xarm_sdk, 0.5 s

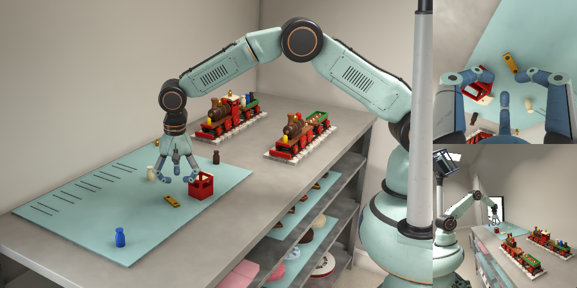R 532 284 84, 2 -5 -100, 99 15 2, 38, tips 0 -28 133, 23 13 133, -23 13 133. Base. Camera -189 1202 683, 50 -78 -39, -84 -54 1
arm.set_servo_cartesian([532.5, 284.0, 84.0, 179.1, 3.2, 98.3])
arm.set_gripper_position(229)
arm.move_thumb(0.0, -27.6, 132.5)
arm.move_index(23.3, 13.4, 132.9)
arm.move_middle(-23.4, 13.3, 132.7)
base.move(0.0, 0.0, 0.0)

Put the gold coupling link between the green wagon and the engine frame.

arm.set_servo_cartesian([534.3, 290.9, 38.3, 178.3, 2.9, 98.4])
arm.move_thumb(0.0, -27.4, 132.5)
arm.move_index(23.4, 13.6, 133.0)
arm.move_middle(-23.4, 13.1, 132.8)
base.move(0.0, 0.3, 0.0)
